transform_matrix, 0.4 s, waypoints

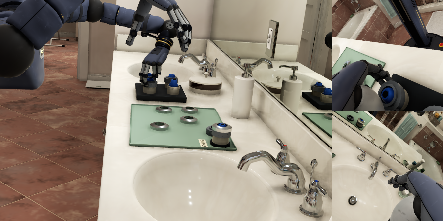R 390 -419 335, 0 0 -100, 98 -20 0, 96, tips 15 -12 123, 21 106 124, 4 106 125, -13 107 122, -28 104 102. L 511 317 65, 1 -1 -100, 65 76 0, 50, tips 15 -13 124, 24 -78 125, 6 -79 126, -10 -43 56, -22 -42 51. Base. Camera 201 -1426 497, 21 93 -29, 98 -19 8
right matrix: 0.197 0.980 -0.003 0.390 0.980 -0.197 0.000 -0.419 -0.001 -0.003 -1.000 0.335; gripper: 0.096; thumb: 0.015 -0.012 0.123; index: 0.021 0.106 0.124; middle: 0.004 0.106 0.125; ring: -0.013 0.107 0.122; little: -0.028 0.104 0.102
left matrix: -0.762 0.647 0.011 0.511 0.647 0.762 -0.006 0.317 -0.012 0.002 -1.000 0.065; gripper: 0.050; thumb: 0.015 -0.013 0.124; index: 0.024 -0.078 0.125; middle: 0.006 -0.079 0.126; ring: -0.010 -0.043 0.056; little: -0.022 -0.042 0.051
base: 0.000 0.000 0.000

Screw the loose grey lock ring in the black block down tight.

right matrix: 0.197 0.980 -0.004 0.391 0.980 -0.197 0.001 -0.420 0.000 -0.004 -1.000 0.335
left matrix: -0.600 0.800 -0.001 0.512 0.800 0.600 0.002 0.316 0.003 0.000 -1.000 0.066; gripper: 0.035; thumb: 0.015 -0.028 0.122; index: 0.023 -0.071 0.124; middle: 0.006 -0.071 0.124
